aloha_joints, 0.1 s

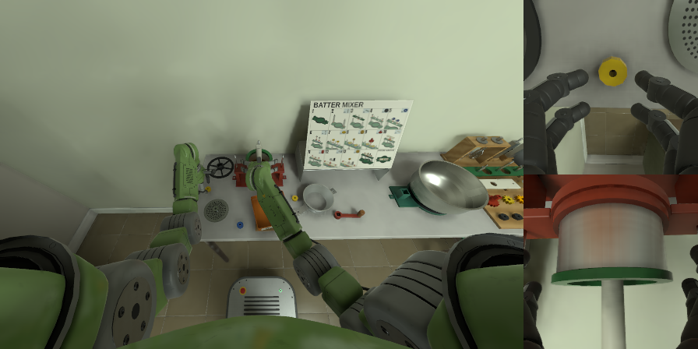R joints -30 -10 47 68 134 72 104, 624 10 157, 76 1 -65, -1 100 0, 126, tips 19 -82 142, 18 82 142, -18 82 142, -18 -82 142. L joints 11 23 12 62 139 120 128, 575 297 40, 0 0 -100, -100 -1 0, 43, tips 19 30 147, 18 -29 147, -18 -29 147, -18 30 147. Torso joints 832. Base. Head 0 55. Camera 107 1 808, 58 0 -82, 0 -100 0
[0.198, 0.405, 0.216, 1.084, 2.426, 2.097, 2.237, 0.34, 0.019, 0.030, 0.147, 0.018, -0.029, 0.147, -0.018, -0.029, 0.147, -0.018, 0.030, 0.147, -0.530, -0.176, 0.819, 1.179, 2.342, 1.255, 1.809, 1.00, 0.019, -0.082, 0.142, 0.018, 0.082, 0.142, -0.018, 0.082, 0.142, -0.018, -0.082, 0.142, 0.832, 0.000, 0.000, 0.000, -0.005, 0.955]

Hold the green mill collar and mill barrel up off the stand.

[0.198, 0.405, 0.216, 1.084, 2.425, 2.098, 2.237, 0.34, 0.019, 0.030, 0.147, 0.018, -0.029, 0.147, -0.018, -0.029, 0.147, -0.018, 0.030, 0.146, -0.516, -0.125, 0.778, 1.132, 2.360, 1.204, 1.830, 1.00, 0.019, -0.082, 0.142, 0.018, 0.082, 0.142, -0.018, 0.082, 0.142, -0.018, -0.082, 0.142, 0.832, 0.000, 0.000, 0.000, -0.003, 0.955]
